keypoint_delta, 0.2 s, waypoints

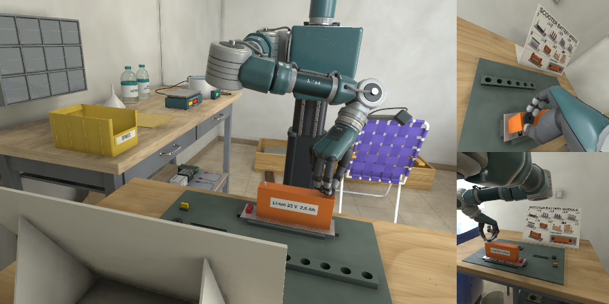R 242 308 626, 0 100 -1, -79 -1 -61, 21, tips 14 27 125, 24 64 125, 6 62 126, -10 43 56, -22 42 51. Base. Camera 1250, 1 35 94, 100 -4 0

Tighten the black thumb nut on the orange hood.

R499500501475500537525500463t501491500i500511500m500514499r500499505l500499504 B500499500
